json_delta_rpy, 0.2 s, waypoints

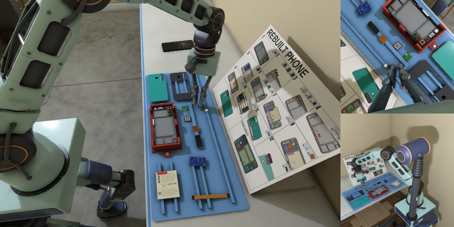R 511 229 35, -5 -17 -98, -89 45 -3, 10. Camera 369 -263 578, 4 63 -78, 99 -11 -3

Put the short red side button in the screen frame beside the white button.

{"arm": {"position": {"x": 0.1, "y": -0.8, "z": -0.9}, "rotation": {"roll": -0.7, "pitch": 1.8, "yaw": 13.6}}}
